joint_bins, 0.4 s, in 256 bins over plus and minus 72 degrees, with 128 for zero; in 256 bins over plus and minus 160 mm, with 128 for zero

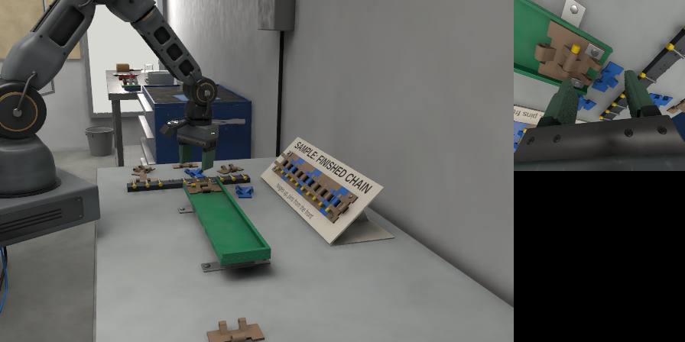R joints 12 30 111 6 41 -28, 475 -74 113, -2 7 -100, -20 98 8, 62. Torso joints 584. Base. Camera -300 -1019 459, 70 65 -29, 69 -72 2

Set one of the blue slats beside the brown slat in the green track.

119 143 111 119 128 76 169 128 128 128 128
